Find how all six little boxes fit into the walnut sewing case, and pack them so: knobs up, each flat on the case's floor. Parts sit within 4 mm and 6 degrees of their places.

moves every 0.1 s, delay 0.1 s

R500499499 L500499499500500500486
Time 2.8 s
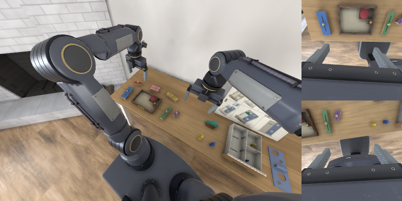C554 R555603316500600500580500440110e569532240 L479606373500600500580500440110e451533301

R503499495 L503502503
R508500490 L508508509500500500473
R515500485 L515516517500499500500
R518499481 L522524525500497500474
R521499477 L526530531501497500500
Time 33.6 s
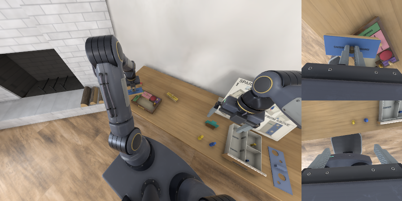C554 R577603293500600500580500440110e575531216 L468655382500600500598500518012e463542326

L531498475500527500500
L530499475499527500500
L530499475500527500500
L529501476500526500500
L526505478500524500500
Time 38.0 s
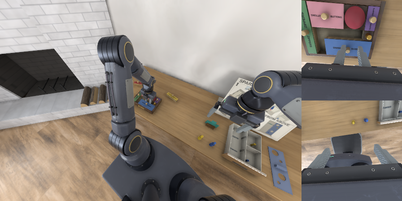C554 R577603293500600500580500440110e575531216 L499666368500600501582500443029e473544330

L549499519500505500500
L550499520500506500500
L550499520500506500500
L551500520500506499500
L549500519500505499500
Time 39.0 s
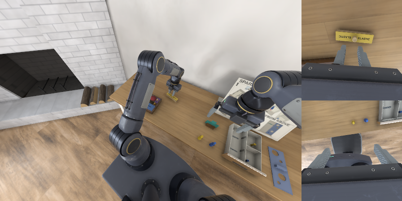C554 R577603293500600500580500440110e575531216 L546668386499600500571501430029e501563341

L505504502
hold
L499500499500500500500
hold
hold
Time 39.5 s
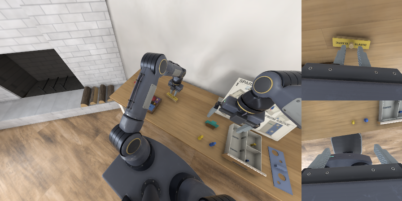C554 R577603293500600500580500440110e575531216 L547669387500600500571500429029e502564342

L499503500
L499508500
L499513500
L500515499
L500512499
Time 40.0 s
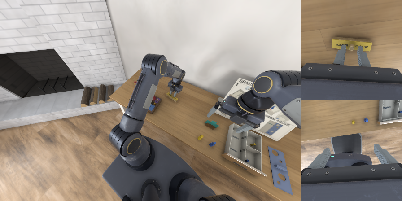C554 R577603293500600500580500440110e575531216 L547674387500600500571500429029e503567343

L500508499
hold
hold
hold
L499499500500500500471
hold
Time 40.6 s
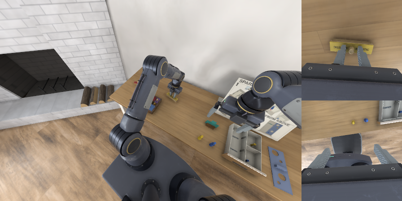C554 R577603293500600500580500440110e575531216 L547676387500600500571500429029e504568344

hold
L500499499
hold
hold
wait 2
L498490499
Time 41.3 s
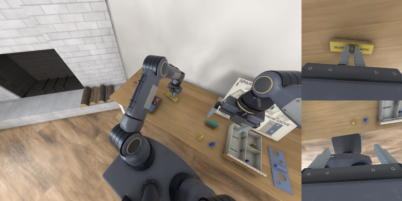C554 R577603293500600500580500440110e575531216 L547676387500600500571500429011e504568344

L494480498
L482472495500498500500
L468470491500496500500
L457473490500495500500
L450479489500494500500
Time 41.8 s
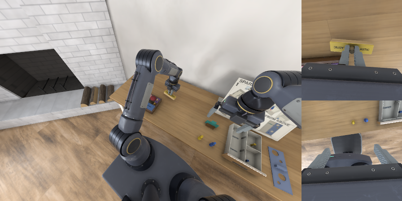C554 R577603293500600500580500440110e575531216 L538665385500600500573500432011e497560340

L448486488499494500500
L448491487499494501500
L447494487500494501500
L449497487500495500500
L450498488500495500500
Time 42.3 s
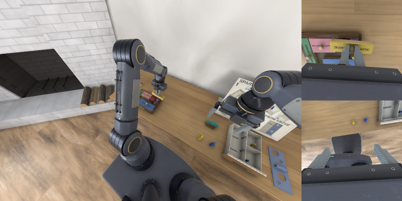C554 R577603293500600500580500440110e575531216 L509660379500600500580500441011e477546332

L453500489500495500500
L464507491500496501500
L476514493500497501500
L487516496
L495514498
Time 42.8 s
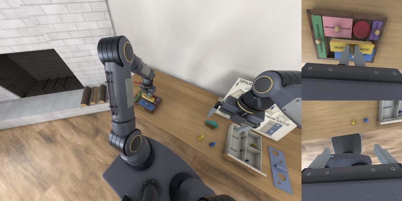C554 R577603293500600500580500440110e575531216 L493664375499600500584501446011e470545331

L499508499
hold
hold
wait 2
L500501500
L500503500
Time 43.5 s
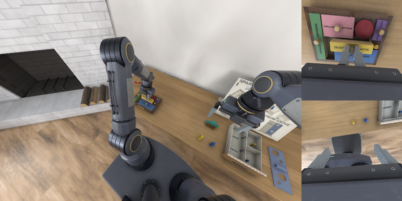C554 R577603293500600500580500440110e575531216 L493667375499600500584501446011e471546332

L500504499
L500504499
L500505499
L500506499
L500505499
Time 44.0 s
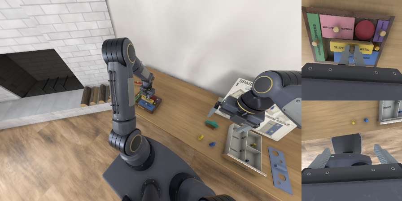C554 R577603293500600500580500440110e575531216 L493669375499600500584501446011e472547334

L500505498
L500505499
L500505499
L500505499
L500505498
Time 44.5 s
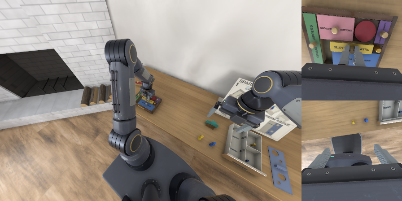C554 R577603293500600500580500440110e575531216 L493672375499600500584501446011e473549336

L500503499
L500501499
hold
hold
hold
L500499500500500499518
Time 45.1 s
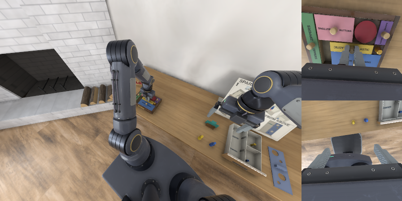C554 R577603293500600500580500440110e575531216 L493674375499600500584501446011e474550336

hold
L500499499500500500500
hold
hold
hold
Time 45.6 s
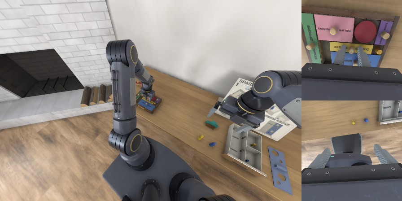C554 R577603293500600500580500440110e575531216 L493674375500600500584500446029e473550336

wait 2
L500490500
L499480502500499500500
L496476509500498500500
L491480518500496500500
L485488531500494500500
L480494541500492500500
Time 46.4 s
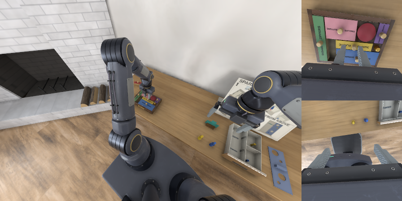C554 R577603293500600500580500440110e575531216 L491665380500600500586500449029e470548334

L477499547500491500500
L477500548500491500500
L477500549501491500500
L477499548501491500500
L477499548501491500500
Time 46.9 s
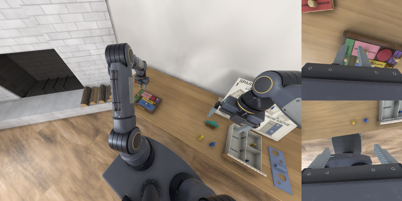C554 R577603293500600500580500440110e575531216 L479665405500600500593500463029e468559345

L478500548501491500500
L479502545501492500500
L482505539501493500500
L487508527
L494509515
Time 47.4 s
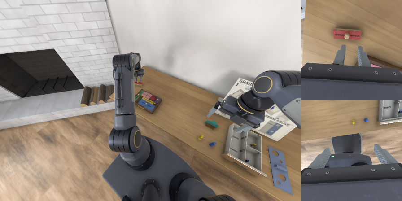C554 R577603293500600500580500440110e575531215 L469667427500600500597500477029e467578356

L498505505
hold
hold
L500498499500499500500
hold
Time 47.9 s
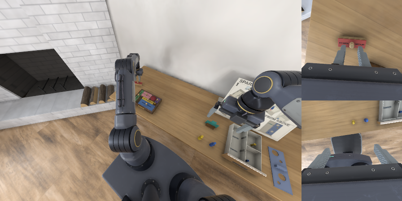C554 R577603293500600500580500440110e575531216 L468669430500600500597500477029e467580357

L500501499
L501505500
L501510500
L500514499
L500514498
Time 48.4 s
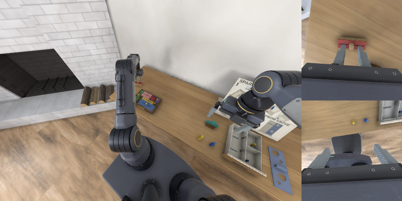C554 R577603293500600500580500440110e575531216 L468672430500600500598500478029e467583358

L500509499
L500504499
L500501499
hold
hold
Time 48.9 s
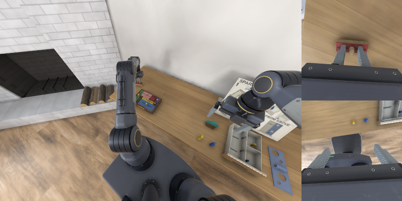C554 R577603293500600500580500440110e575531216 L468676430500600500598500478029e467584359

L500499499500500500471
hold
hold
hold
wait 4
L500489497500499500500
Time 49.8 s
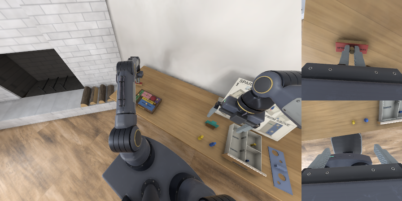C554 R577603293500600500580500440110e575531216 L468676430500600500598500478011e467584359

L501479494500497500500
L502470486500490500500
L503469476500482500500
L504471467500476500500
L505476462500474500500
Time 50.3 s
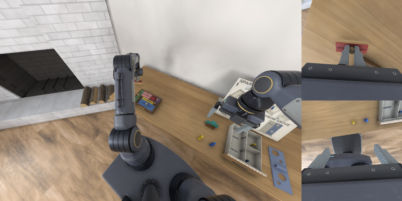C554 R577603293500600500580500440110e575531216 L469664422500600500600500500011e468569352

L506481459500474500500
L506484457500473500500
L505488456499473500500
L505490455499473500500
L506493456499474500500
